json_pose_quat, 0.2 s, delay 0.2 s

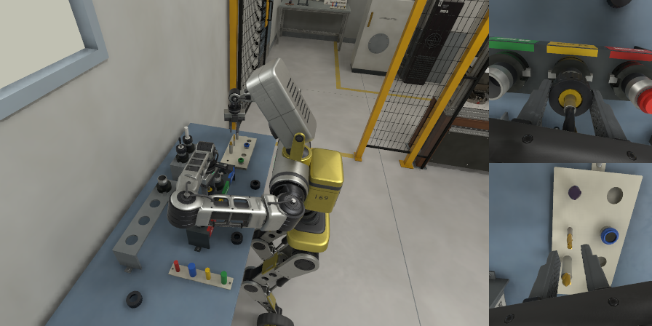R 376 -470 128, 0 0 -100, -96 -29 0, 28. L 357 45 174, 0 0 -100, 16 99 0, 49. Base. Camera 84 749 980, 14 -74 -66, -98 -21 3
{"right": {"position": [0.376, -0.470, 0.128], "rotation": [0.001, 0.804, -0.595, 0.000], "gripper": 0.028}, "left": {"position": [0.357, 0.045, 0.174], "rotation": [0.001, -0.082, -0.997, 0.000], "gripper": 0.049}, "base": [0.000, 0.000, 0.000]}

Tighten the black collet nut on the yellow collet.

{"left": {"rotation": [0.001, -0.514, -0.858, 0.000], "gripper": 0.038}}
